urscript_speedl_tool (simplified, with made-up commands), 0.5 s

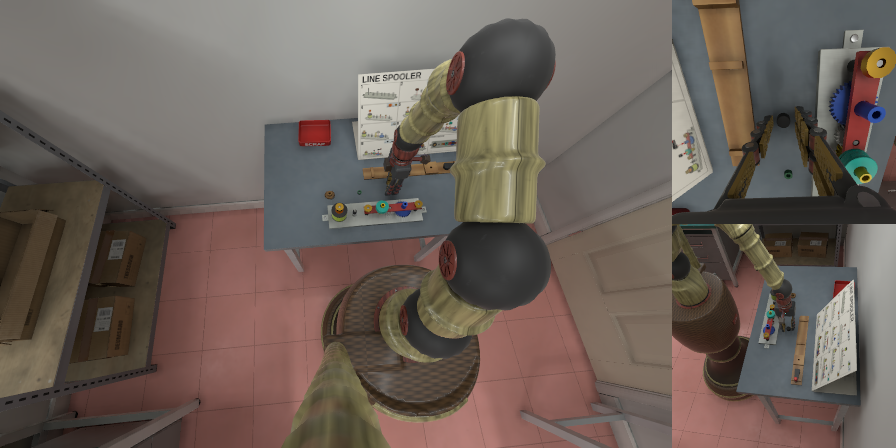R 204 877 488, 0 100 0, 10 0 -100, 34. Camera 904, 0 93 36, 100 0 0

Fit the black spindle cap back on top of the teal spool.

speedl(in_tool([0.000, -0.001, 0.008, 0.00, 0.00, 0.00]), a=5)
rq_move(231)
